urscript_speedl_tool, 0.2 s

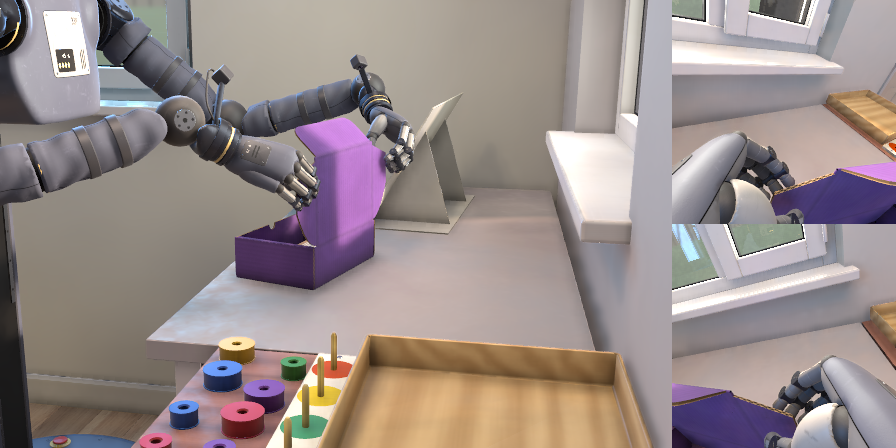R -58 252 1299, 35 64 69, 89 0 -46, 20, tips 15 30 124, 21 65 126, 4 65 126, -13 64 122, -28 66 109. L 86 251 1573, -36 63 -69, -89 0 46, 21, tips 15 -29 124, 21 -65 125, 4 -65 125, -12 -64 122, -28 -66 109. Base. Camera 436, 0 24 97, 100 0 0

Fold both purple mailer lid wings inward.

speedl(in_tool([0.000, 0.000, 0.000, -0.03, 0.00, 0.03]), a=5) # right
rq_move(214) # right
set_thumb([-0.006, 0.003, 0.004]) # right
set_index([0.001, -0.007, 0.003]) # right
set_middle([0.004, -0.019, 0.003]) # right
set_ring([0.000, 0.000, 0.000]) # right
set_little([0.000, 0.000, 0.000]) # right
speedl(in_tool([-0.001, -0.002, 0.006, 0.00, 0.00, 0.00]), a=5) # left
rq_move(209) # left
set_thumb([-0.005, -0.003, -0.004]) # left
set_index([0.004, 0.013, 0.000]) # left
set_middle([-0.001, 0.010, 0.000]) # left
set_ring([0.000, 0.000, 0.000]) # left
set_little([0.000, 0.000, 0.000]) # left
set_base([0.000, 0.000, 0.00])
